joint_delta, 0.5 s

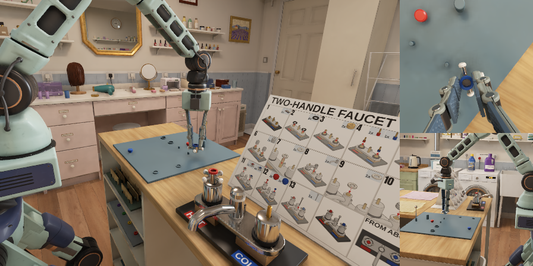R joints 8 32 5 100 -4 47 -50, 532 -39 74, 0 0 -100, 75 -66 0, 21. Torso joints 325. Base. Camera 90 -685 362, 55 77 -31, 82 -57 3

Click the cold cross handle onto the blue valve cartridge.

R587444470505524551469488 B500500500
